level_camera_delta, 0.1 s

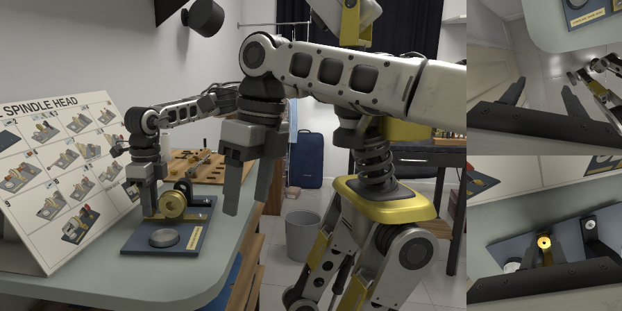R -204 325 745, 0 100 0, 19 0 98, 24. L 16 199 478, -15 99 -1, 59 10 80, 72. Base. Camera 1229, -1 26 97, 100 2 0

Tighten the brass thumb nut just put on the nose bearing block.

R500500500500524500491 L500500500 B500500500
